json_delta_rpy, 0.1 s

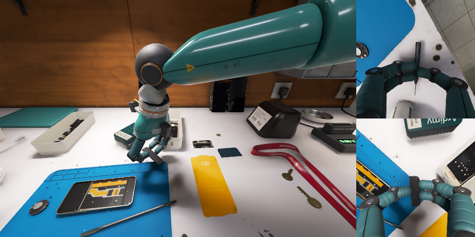R 473 73 789, 17 18 -97, 78 -62 3, 12, tips 0 -16 130, 12 14 131, -12 14 131. L 298 374 756, 2 -1 -100, -76 65 -2, 2, tips 0 11 130, 12 -8 131, -12 -8 131. Base. Head -1 29. Camera 199 -1 1047, 88 -1 -48, -1 -100 0

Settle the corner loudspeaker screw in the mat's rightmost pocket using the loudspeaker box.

{"right": {"position": {"x": 0.4, "y": 5.8, "z": 0.4}, "rotation": {"roll": 1.4, "pitch": -1.0, "yaw": 5.6}, "grip": 0.00}, "left": {"grip": 0.00}}
